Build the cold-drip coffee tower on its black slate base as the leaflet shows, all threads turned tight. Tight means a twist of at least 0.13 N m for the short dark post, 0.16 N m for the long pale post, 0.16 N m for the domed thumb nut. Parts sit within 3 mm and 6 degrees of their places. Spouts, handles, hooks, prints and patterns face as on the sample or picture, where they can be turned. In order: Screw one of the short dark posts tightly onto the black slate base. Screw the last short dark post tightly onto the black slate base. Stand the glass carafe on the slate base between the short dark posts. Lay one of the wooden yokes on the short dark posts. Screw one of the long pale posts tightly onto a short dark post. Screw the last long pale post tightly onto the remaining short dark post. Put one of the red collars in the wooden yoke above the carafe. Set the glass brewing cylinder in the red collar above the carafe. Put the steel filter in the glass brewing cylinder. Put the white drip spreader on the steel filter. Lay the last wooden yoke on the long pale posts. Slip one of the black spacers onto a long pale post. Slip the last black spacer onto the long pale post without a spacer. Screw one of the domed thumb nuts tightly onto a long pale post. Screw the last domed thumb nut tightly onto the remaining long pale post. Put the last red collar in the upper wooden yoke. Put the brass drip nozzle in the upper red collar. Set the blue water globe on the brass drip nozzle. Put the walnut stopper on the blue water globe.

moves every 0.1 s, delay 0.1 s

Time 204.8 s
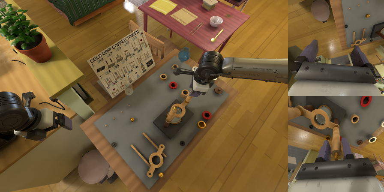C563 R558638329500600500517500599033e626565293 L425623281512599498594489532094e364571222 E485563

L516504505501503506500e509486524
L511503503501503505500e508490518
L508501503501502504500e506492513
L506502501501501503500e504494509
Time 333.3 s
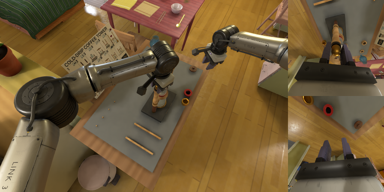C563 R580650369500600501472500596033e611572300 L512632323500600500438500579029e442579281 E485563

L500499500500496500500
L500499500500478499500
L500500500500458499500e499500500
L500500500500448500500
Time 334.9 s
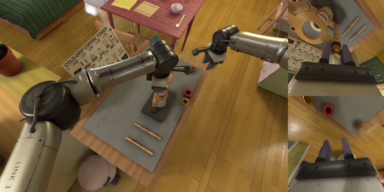C563 R580651369500600501472500596033e611572300 L512632323500600500502500400029e442584280 E485563

L500500500500446500500
L500500500500447500500
L500500500500447500500e500504499
L500500500500446500500
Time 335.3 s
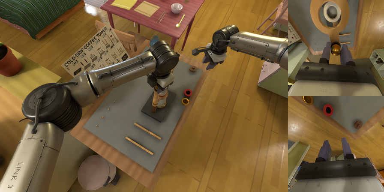C563 R580650369500600501472500596033e611572300 L512632323500600500572500431029e442586280 E485563

L500500500500446500500
L501501500500446500500
L500500500500446500500e500504499
L500500500500447500500
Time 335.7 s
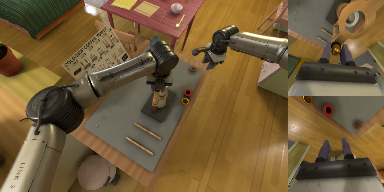C563 R580651369500600501472500596033e611572300 L512632323500600500600500504029e443588280 E485563

L500500500501447500500
L500500500501446500500
L500500500500446500500e501505499
L500500500500446500500
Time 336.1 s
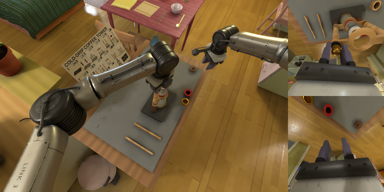C563 R580651369500600501472500596033e611572300 L512632323500600500568500574029e443591279 E485563

L500500500500447500500
L500500500500447500500
L500500500501450500500e502507498
L500500500500468500500
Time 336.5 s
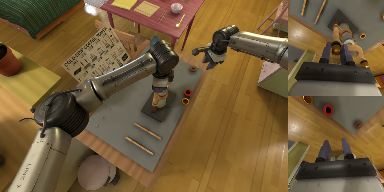C563 R580650369500600501472500596033e611572300 L512631323500600500495500600029e444594278 E485563

L500500500500488500500
hold
L500500500500500500485
L500500500
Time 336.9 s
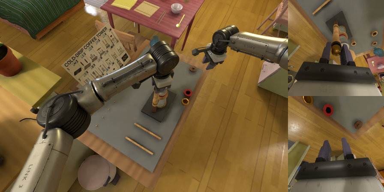C563 R580651369500600501472500596033e611572300 L512632323500600500467500594029e445595278 E485563

hold
hold
hold
hold
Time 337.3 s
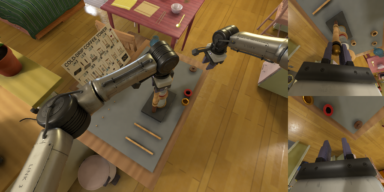C563 R580651369500600501472500596033e611572300 L512632323500600500467500594023e445595278 E485563

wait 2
L500500500500522500500
L500500500500545500500
L500500500500554500500e496490502
L500500500500553500500
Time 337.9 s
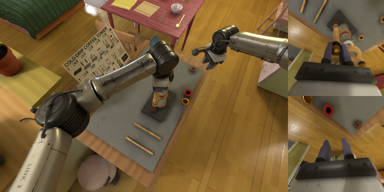C563 R580651369500600501472500596033e611572300 L512632323500600500508500600023e444594278 E485563

L500500500500553500500
L500500499500554500500
L500500499500554500500e499491503
L500500499499554500500
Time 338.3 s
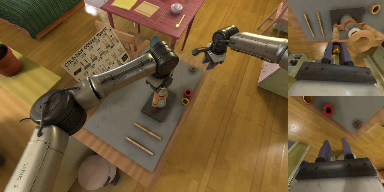C563 R580651369500600501472500596033e611572300 L512632323500600500577500564023e443591279 E485563

L500500499499554500500
L500500499500553500500
L500500499500553500500
L500500499499554501500e500492501
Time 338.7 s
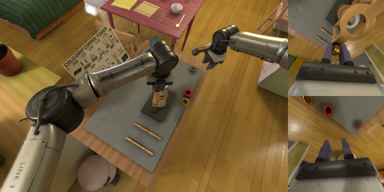C563 R580650369500600501472500596033e611572300 L512632323501600500600499491023e443588280 E485563

L500500499499554501500
L499500499500554500500
L499500499500554500500
L499500499500554501500e501493502
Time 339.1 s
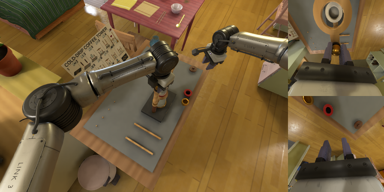C563 R580651369500600501472500596033e611572300 L512632323501600500563500423023e442586280 E485563

L500500499500554501500
L499500499500554501500
L499500500500553501500
L499500500500553501500e500494501
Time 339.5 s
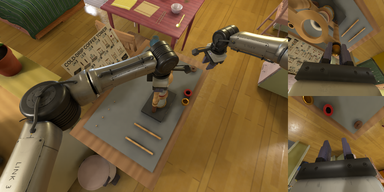C563 R580650369500600501472500596033e611572300 L512632323500600500489500401023e442583280 E485563

L500500499500554500500
L499500500500554500500
L499500500500554501500
L500500500500554501500e502495501
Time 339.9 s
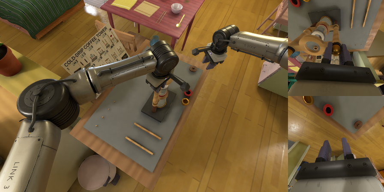C563 R580650369500600501472500596033e611572300 L512631323500600500422500438023e442582281 E485563

L500500500500554501500
L499500500499553500500
L499500500499553501500
L500500500500554501500e502495501
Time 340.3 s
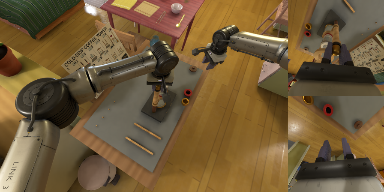C563 R580650369500600501472500596033e611572300 L512632323500600500401500512023e442581281 E485563

L500500500500554500500
L500500500500550500510
L500500500500532500507
hold
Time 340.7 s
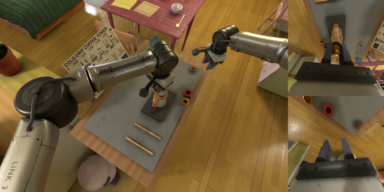C563 R580650369500600501472500596033e611572300 L512632323500600500435500576023e442580281 E485563

hold
hold
hold
L500500500500496500500
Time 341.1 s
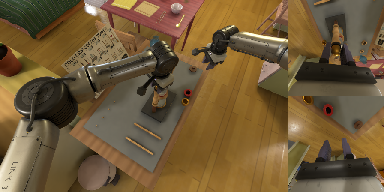C563 R580650369500600501472500596033e611572300 L512632323500600500438500579030e442580281 E485563

L500500500500478500500
L500500500500458500500e500499500
L500500500500448500500
L500500500500447500500
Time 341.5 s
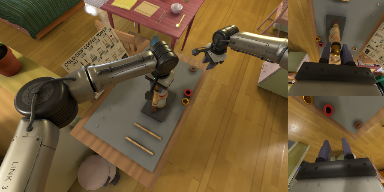C563 R580650369500600501472500596033e611572300 L512632323500600500412500547030e442580281 E485563

L500500499500447500500
L500500500500446500500e500501500
L500500500500446500500
L500500500500446500500
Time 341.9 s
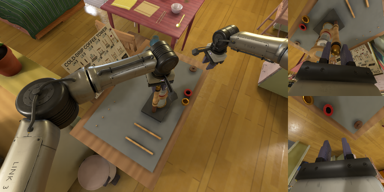C563 R580650369500600501472500596033e611572300 L512632323500600500405500470030e442581281 E485563

L500501500500446500500
L500500500500446500500e501502500
L500500500500447500500
L500500500500447500500
